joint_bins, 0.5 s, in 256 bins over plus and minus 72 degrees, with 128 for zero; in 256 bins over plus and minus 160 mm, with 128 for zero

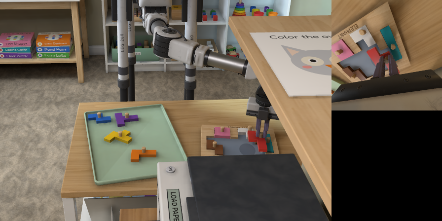R joints -4 94 -97 65 -83 85 -96, 757 385 67, 0 1 -100, 26 96 1, 12. Torso joints 574. Base. Camera 2071 99 903, -87 -2 -50, -3 100 1

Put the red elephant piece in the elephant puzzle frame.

128 127 127 129 127 126 129 0 128 128 128 128
